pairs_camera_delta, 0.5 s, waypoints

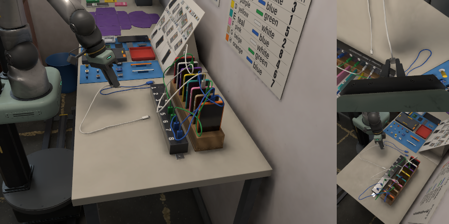R -188 -100 1028, 34 78 53, -67 -20 71, 15. Base. Camera 621, 4 -81 -59

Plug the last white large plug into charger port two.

position x=+10 y=-74 z=+19 rotation rx=-22.4 ry=-20.7 rz=-1.3 grip=-15 | base forward=+0 left=+0 turn_left=+0.0
